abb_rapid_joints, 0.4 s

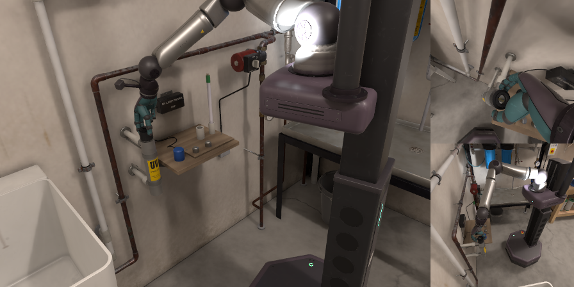R joints 20 79 54 82 87 -48 -92, 611 137 155, -27 21 -94, 89 -30 -33, 54, tips 15 12 124, 24 81 125, 6 81 125, -10 40 66, -22 39 60. Torso joints 857. Base. Camera -236 842 663, 54 -70 -47, -81 -58 -6
MoveAbsJ [20.4,79.2,54.1,82.3,87.2,-48.1,-92.3], vmax, fine, tool0;
g_MoveTo 53.9;
Set_thumb [15.2,12.5,124.5];
Set_index [24.1,81.3,125.2];
Set_middle [6.3,81.4,125.0];
Set_ring [-9.7,40.2,66.0];
Set_little [-21.6,38.7,59.6];
Set_torso [857.1];
Set_base [0.0,0.0,0.0];

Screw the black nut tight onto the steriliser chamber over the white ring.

MoveAbsJ [23.8,82.6,58.3,79.4,93.6,-43.8,-130.6], vmax, fine, tool0;
g_MoveTo 53.7;
Set_thumb [15.1,12.7,124.5];
Set_index [24.2,81.7,125.2];
Set_middle [6.3,81.6,125.0];
Set_ring [-9.7,40.3,65.3];
Set_little [-21.4,38.7,59.7];
